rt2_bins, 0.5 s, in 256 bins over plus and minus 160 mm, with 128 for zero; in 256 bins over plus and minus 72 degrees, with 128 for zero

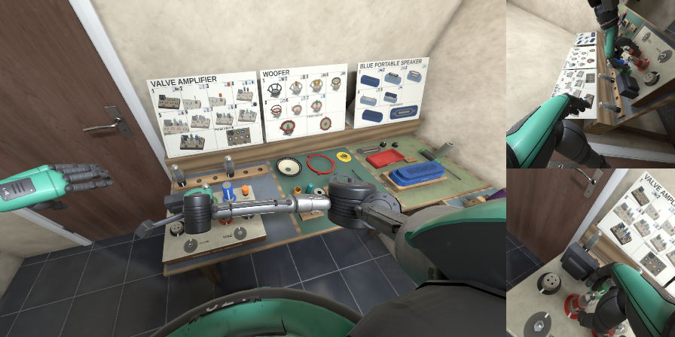R 375 83 117, 4 4 -100, 98 17 4, 44, tips 14 17 124, 24 76 126, 6 76 126, -10 40 62, -21 40 57. L 432 333 241, 52 -7 -85, -28 93 -24, 96, tips 15 12 123, 21 -106 124, 4 -106 125, -13 -107 122, -28 -104 102. Base. Head -14 46. Camera 89 -20 603, 66 -17 -73, -25 -97 1

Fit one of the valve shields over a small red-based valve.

0 131 106 190 122 126 131 101 128 126 128 128 130 128 128 130 128 128 128 131 128 128 128 128 128 128 128 128 128 0 128 128 128 128 128 128 128 128 128 128 128 128 128 128 128 128 128 128 128 128
